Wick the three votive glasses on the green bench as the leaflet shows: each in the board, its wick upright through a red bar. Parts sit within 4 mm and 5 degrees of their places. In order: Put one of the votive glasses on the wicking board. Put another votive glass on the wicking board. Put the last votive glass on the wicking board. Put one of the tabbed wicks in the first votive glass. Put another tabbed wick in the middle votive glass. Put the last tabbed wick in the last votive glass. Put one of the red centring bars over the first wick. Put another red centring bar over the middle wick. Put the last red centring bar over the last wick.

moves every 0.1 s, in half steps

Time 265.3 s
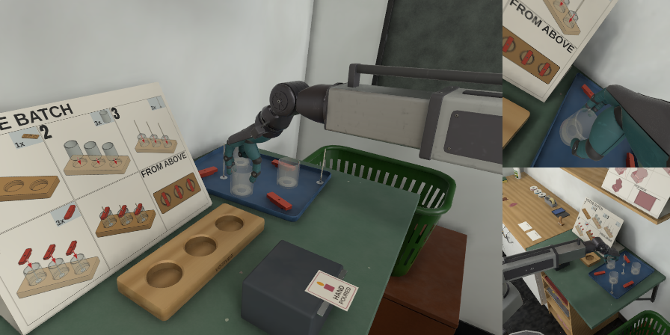C526 R501594434500600501423500564050t515514622i524578623m506579623r491531576l482531568e542542401

Rt501517497i499491499m500491498r500499496l502499496
Rt500515497r500499496l502500496
Rr500499496l501499496
Rr500499496l501499496
R498494499r500499496l501500496
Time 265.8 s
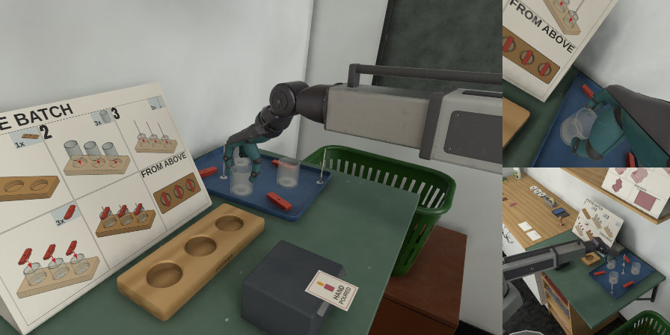C526 R501594434500600501423500564050t515514622i524578623m506579623r492529571l483530562e542542401

R498482499r500499496
R498472499r500499496
R496470495r500500496l500500498
R489470474
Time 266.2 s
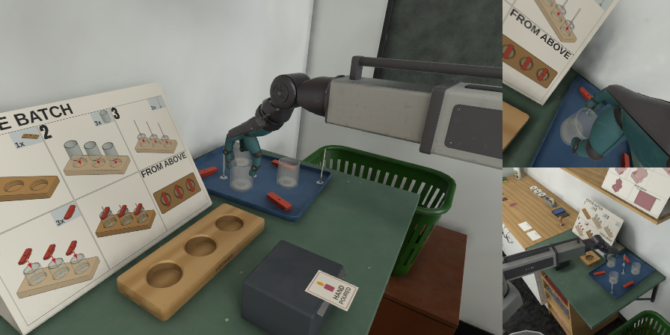C526 R500589433500600501423500564050t515514622i524578623m506579623r492528567l484530558e542538401

R478470446
R469476421r500500497l500501500
R464486408
R459492401
